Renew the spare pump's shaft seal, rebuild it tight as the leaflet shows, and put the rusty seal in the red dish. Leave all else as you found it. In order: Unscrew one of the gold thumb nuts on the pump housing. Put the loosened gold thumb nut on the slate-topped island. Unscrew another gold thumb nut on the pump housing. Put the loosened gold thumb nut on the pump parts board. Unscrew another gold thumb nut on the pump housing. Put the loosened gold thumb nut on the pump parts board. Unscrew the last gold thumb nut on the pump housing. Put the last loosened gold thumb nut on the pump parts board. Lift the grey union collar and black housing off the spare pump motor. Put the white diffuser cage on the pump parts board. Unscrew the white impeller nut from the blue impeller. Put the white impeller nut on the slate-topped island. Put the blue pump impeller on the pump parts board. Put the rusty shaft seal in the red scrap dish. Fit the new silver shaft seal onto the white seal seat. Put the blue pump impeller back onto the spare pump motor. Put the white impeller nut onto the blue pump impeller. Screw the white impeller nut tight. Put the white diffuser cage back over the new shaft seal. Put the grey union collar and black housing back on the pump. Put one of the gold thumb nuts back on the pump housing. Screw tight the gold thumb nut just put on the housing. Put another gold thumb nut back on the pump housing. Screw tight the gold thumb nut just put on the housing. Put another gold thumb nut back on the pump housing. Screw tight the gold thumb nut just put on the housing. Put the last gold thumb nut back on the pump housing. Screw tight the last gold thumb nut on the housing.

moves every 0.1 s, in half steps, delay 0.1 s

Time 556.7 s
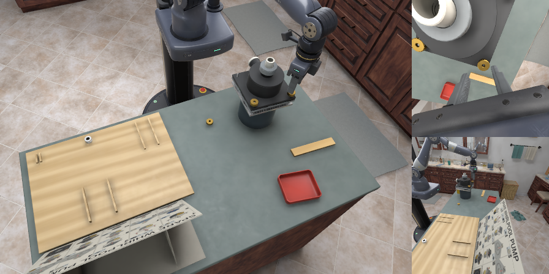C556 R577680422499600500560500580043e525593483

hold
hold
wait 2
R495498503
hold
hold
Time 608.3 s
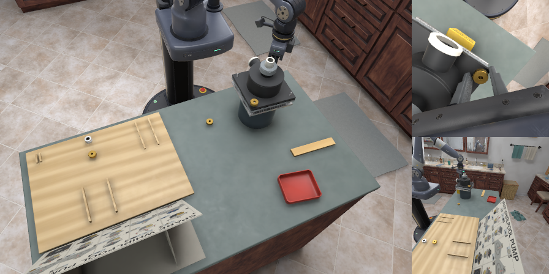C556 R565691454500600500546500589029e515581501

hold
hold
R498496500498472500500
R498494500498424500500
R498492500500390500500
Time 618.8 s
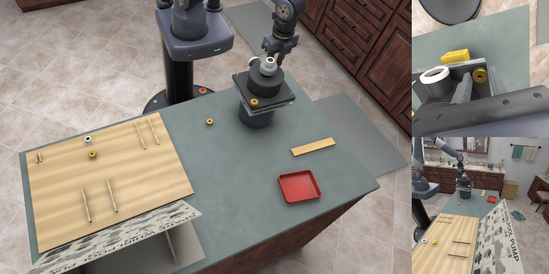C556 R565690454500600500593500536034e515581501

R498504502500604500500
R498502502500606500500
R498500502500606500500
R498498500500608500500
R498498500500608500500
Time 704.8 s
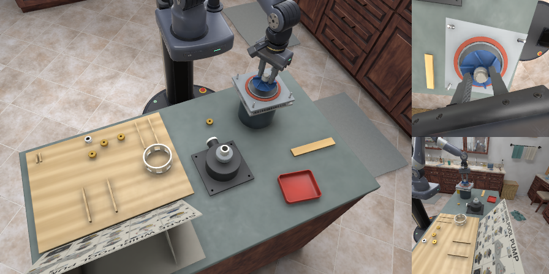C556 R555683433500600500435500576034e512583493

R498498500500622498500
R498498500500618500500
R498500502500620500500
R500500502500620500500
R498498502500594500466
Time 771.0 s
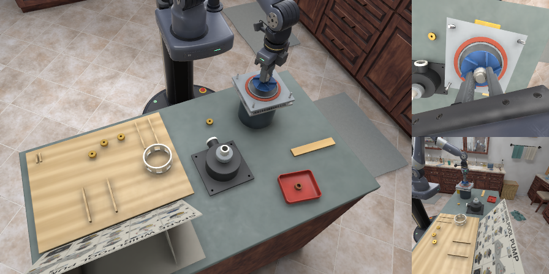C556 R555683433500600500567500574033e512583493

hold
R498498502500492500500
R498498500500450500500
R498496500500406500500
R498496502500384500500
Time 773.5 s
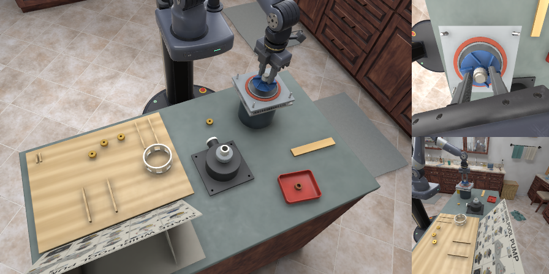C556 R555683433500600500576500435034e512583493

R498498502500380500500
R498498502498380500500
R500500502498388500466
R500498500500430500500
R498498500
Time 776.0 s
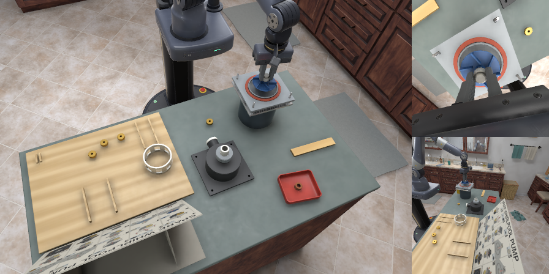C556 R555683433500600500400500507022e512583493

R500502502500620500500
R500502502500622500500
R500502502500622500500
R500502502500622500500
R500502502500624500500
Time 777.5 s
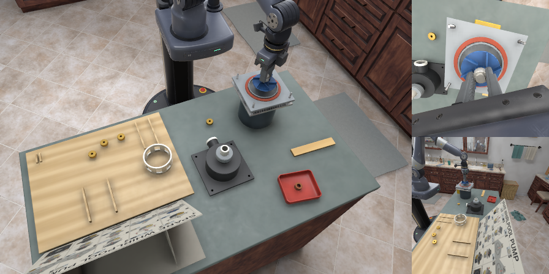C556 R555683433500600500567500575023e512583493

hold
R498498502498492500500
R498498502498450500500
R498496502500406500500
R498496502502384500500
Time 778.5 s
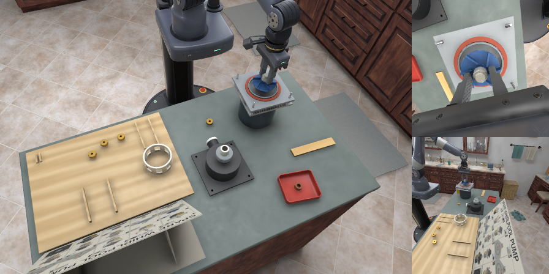C556 R555683433500600500450500586034e512583493

R498500500502380500500
R500500500500382500500
R500498502500380500500
R498498502500378500500
R498498502500380500500
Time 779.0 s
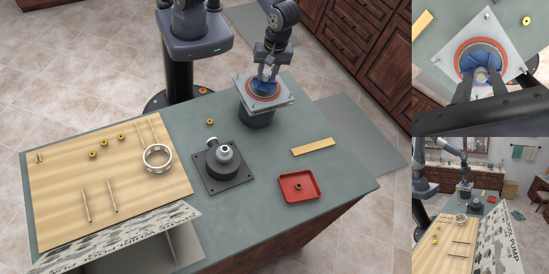C556 R555683433500600500402500481034e512583493

R498498502500380500500
R498500502500380500500
R498500500500382500500
R498500500500380500500
R498498502500382500500
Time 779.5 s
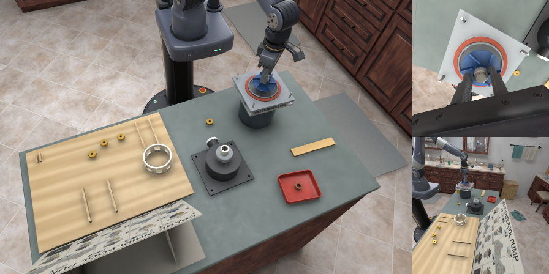C556 R555683433500600500475500403034e512583493

R498498502500382500500
R498498502500380500500
R498500500500380500500
R498500500500380500500
R498498502500380500500
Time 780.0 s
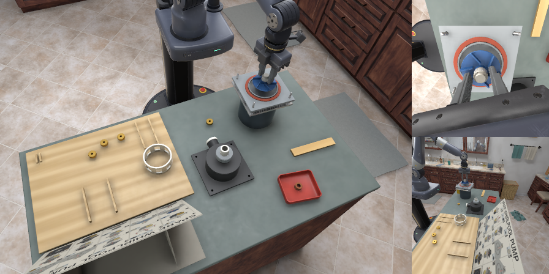C556 R555683433500600500568500427034e512583493

R500498502500380500500
R500498502498382500500
R498500502498388500466
R498498502500430500500
hold
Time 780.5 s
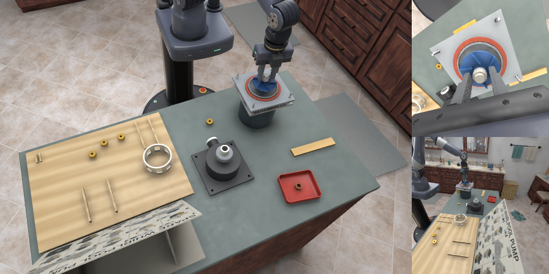C556 R555683433500600500596500528034e512583493

hold
R498500502500500500500
R500500502
R500500502500508500500
R500500502500550500500
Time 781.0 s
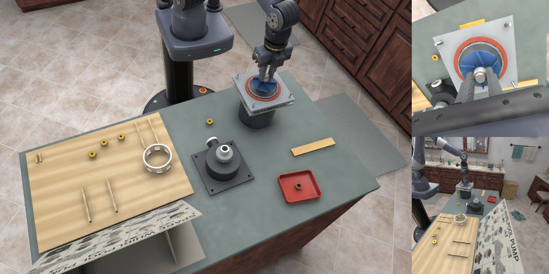C556 R555683433500600500592500539024e512583493

R500502502500596498500
R500504502500618500500
R500504502500622500500
R500506502500622498500
R500506502500624500500
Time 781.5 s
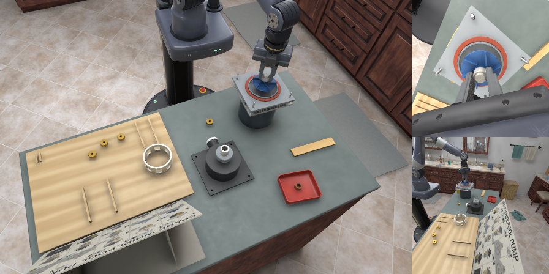C556 R555683433500600500592500461024e512583493

R500504502500620500500
R500504502500622500500
R500504502500624500500
R500504502498620500500
R500504502498620500500
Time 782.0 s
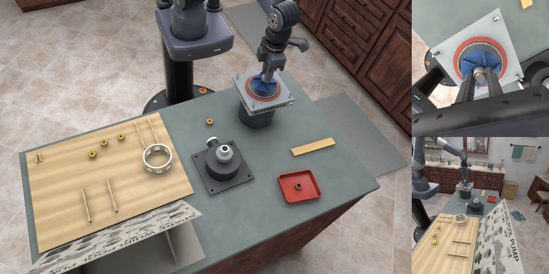C556 R555683433500600500493500400024e512583493

R500504502500622500500
R500504502500622500500
R500504502500622500500
R500504502500622500500
R500504502498622500500
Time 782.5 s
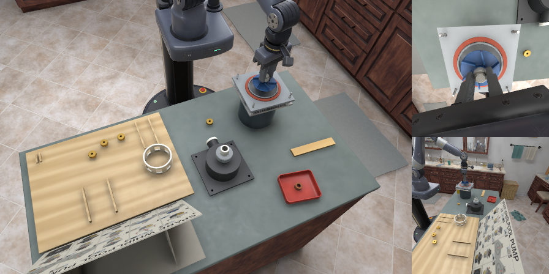C556 R555683433500600500412500453024e512583493

R500504502498620500500
R500504502500620500500
R500504502500624500500
R500504502500624500500
R500504502500622500500
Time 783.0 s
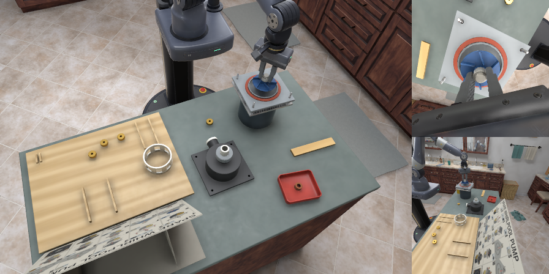C556 R555683433500600500427500568024e512583493

R500504502500622500500
R500504502500620500500
R500504502498620500500
R500504502498622500500
R500504502498614500500
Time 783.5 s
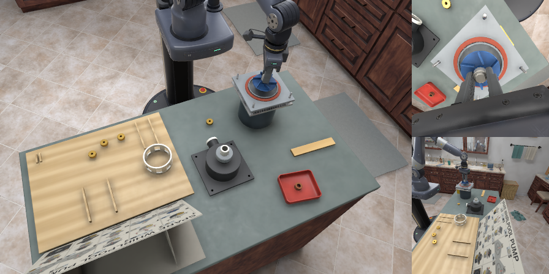C556 R555683433500600500529500596024e512583493

R500504502500572500500
R500502502500528500500
hold
hold
R500502502500500500510
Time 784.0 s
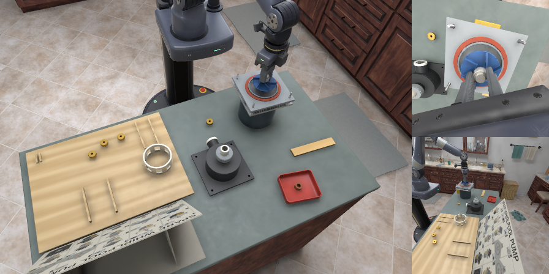C556 R555683433500600500567500575024e512583493

hold
hold
hold
R498500500498492500500
R498498500498452500500
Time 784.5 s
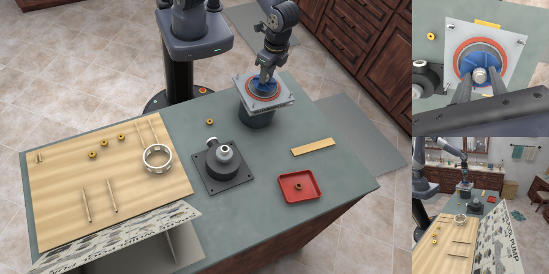C556 R555684433500600500566500575034e512583493

R498496502500406500500
R498496502500384500500
R498498500500380500500
R498498500500380500500
R498498502502378500500
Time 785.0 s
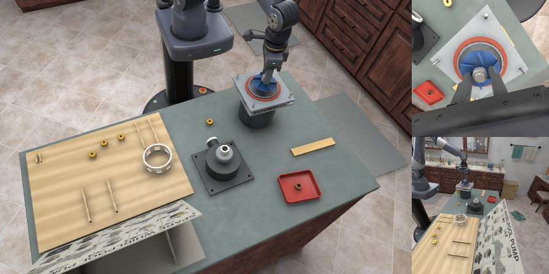C556 R555684433500600499481501598034e512583493

R498498502502382500500
R498500502500380500500
R498500502500380500500
R498498502500380500500
R498498500500378500500
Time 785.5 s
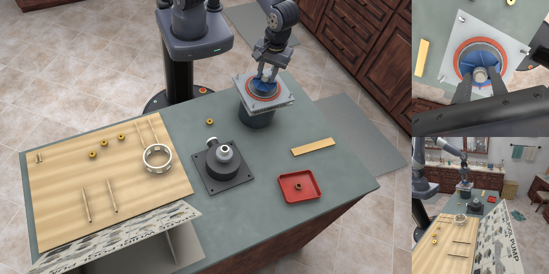C556 R555683433500600500403500526034e512583493

R498500500500380500500
R500500502500382500500
R500498502500380500500
R498498502500380500500
R498500500500380500500
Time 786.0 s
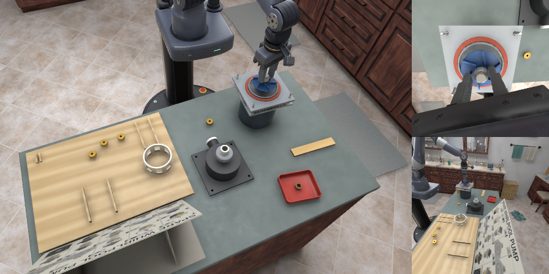C556 R555683433500600500427500431034e512583493

R498500500500380500500
R498498502500380500500
R498498502500382500500
R498498502500380500500
R498500500500378500500
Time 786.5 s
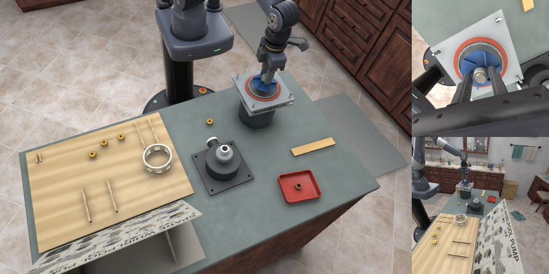C556 R555683433500600500529500404034e512583493

R498500500500380500500
R498498502500378500500
R498498502498382500500
R498498502498380500500
R498498502500388500466
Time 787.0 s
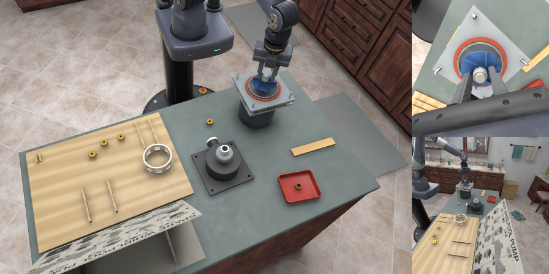C556 R555683433500600500599500486034e512583493

R500500502500430500500
R498500500500476500500
R500500500
R500500500500508500500
R500502500500550500500
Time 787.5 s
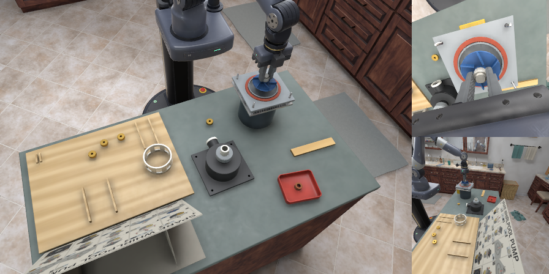C556 R555683433500600500592500538023e512583493

R500502500500596500500
R500504500500616500500
R500506500500622500500
R500506500500622500500
R500506500500624500500
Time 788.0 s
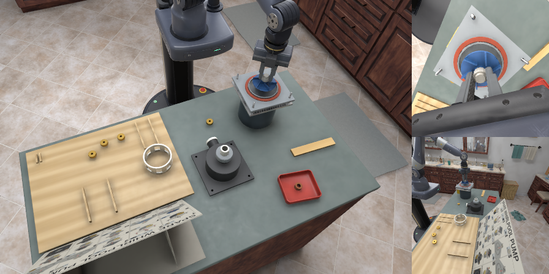C556 R555683433500600500587500451023e512583493

R498506502498624500500
R498506502498622500500
R498506502500622500500
R498504502500620500500
R498504502500622500500
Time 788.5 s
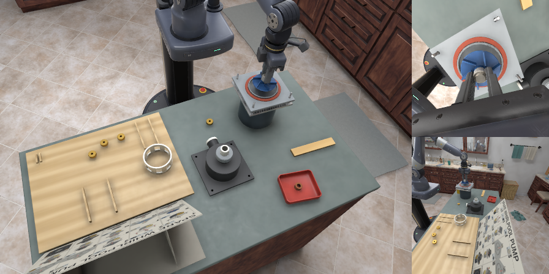C556 R555684433500600500493500400023e512583493

R498504502500622498500
R498504502500624500500
R500504502500624500500
R500504502500622500500
R500504502500622500500
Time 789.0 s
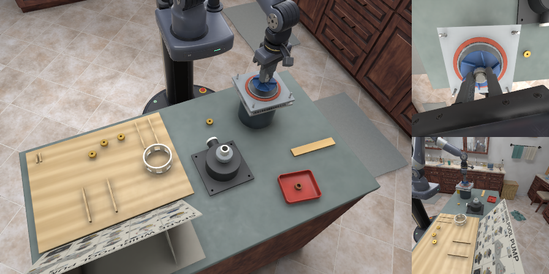C556 R555684433500600500407500464023e512583493

R500504502500622500500
R500504502500624500500
R500504502500622500500
R500504502500622498500
R500504502498624498500
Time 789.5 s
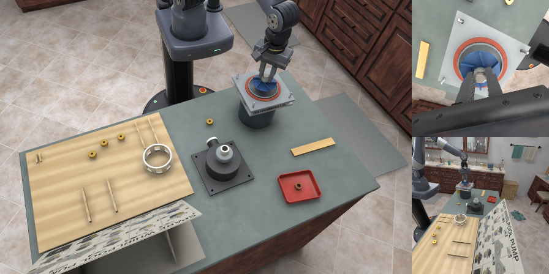C556 R555684433500600500419500559023e512583492

R500504502498622500500
R500504502500622500500
R500504502500624500500
R500504502500624500500
R500504502500614500500
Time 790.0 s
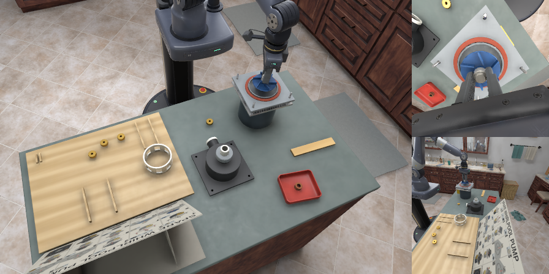C556 R555684433500600500518500598023e512583493

R500504502500574500500
hold
hold
hold
R500504500500502500511
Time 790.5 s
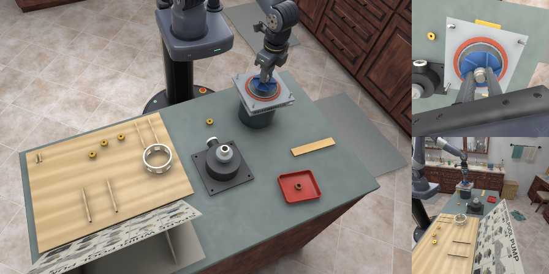C556 R555684433500600500566500575023e512583493

hold
hold
R498498502
R498496502498474500500
R498496502498428500500
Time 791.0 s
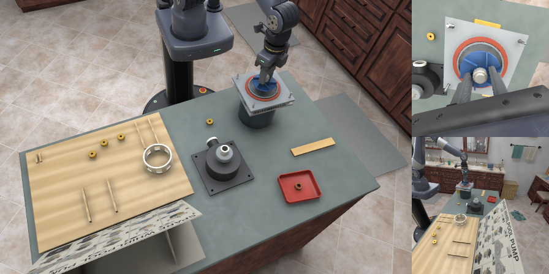C556 R555684433500600500565500576034e512583492

R500498502500396500500
R498498502500384500500
R498498500500382500500
R498498500500384500500
R498498502502384500500
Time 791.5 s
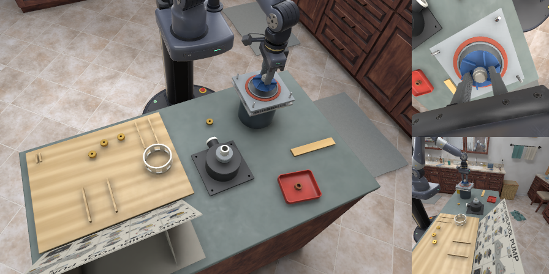C556 R555684433500600500462500593034e512583493

R498498502500382500500
R498500500500382500500
R498500502500384500500
R498498502500384500500
R498498502500380500500
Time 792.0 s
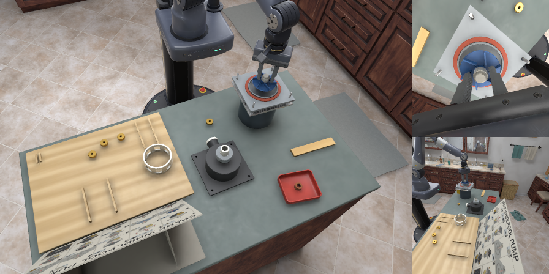C556 R555684433500600500400500507034e512583493

R498500500500384500500
R500500500500382500500
R498498502500382500500
R498498502500382500500
R498498502500382500500
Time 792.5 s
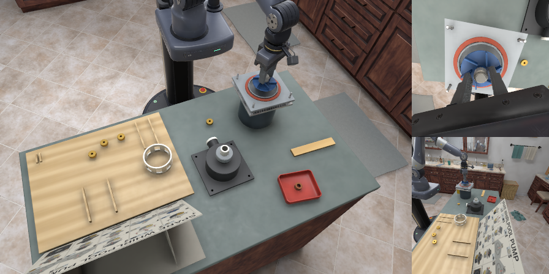C556 R555684433500600500439500421034e512583493

R498500500500384502500
R498500500500384500500
R500498502500380500500
R498498502500408500466
R498498502500456500500
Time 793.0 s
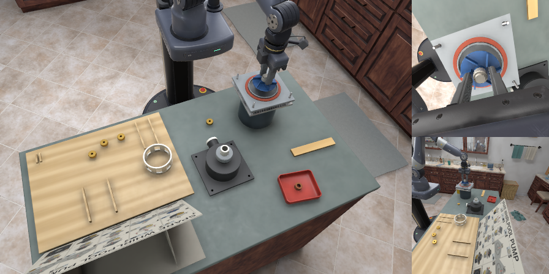C556 R555684433500600500546500411033e512583493

R498500500500488500500
hold
hold
hold
R498500502500524500500
R498500502498566500500
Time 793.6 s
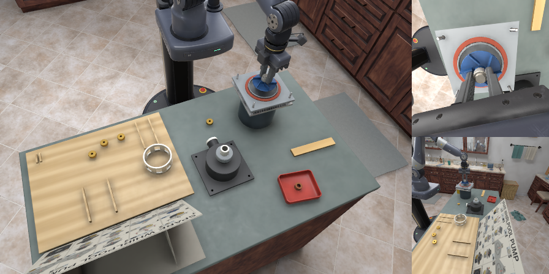C556 R555684433500600500545500411024e512583493

R498502502498594500500
R498502502500604500500
R498502502500604500500
R498502502500606500500
R498502502500606500500
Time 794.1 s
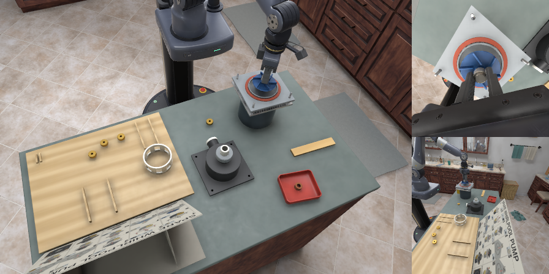C556 R555684433500600500455500411024e512583492

R498502502500608500500
R498502502500604500500
R500502502500604500500
R500502502500606500500
R500502502500608500500
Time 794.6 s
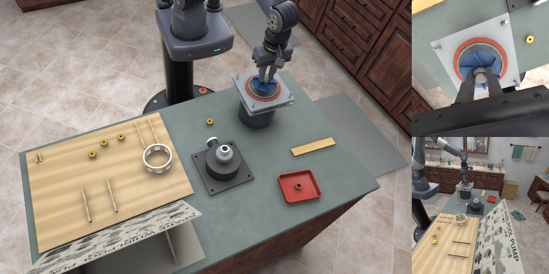C556 R555684433500600500401500490024e512583492

R500502502500606500500
R500502502500606500500
R500502502500608500500
R500502502500610500500
R500502502498582500500
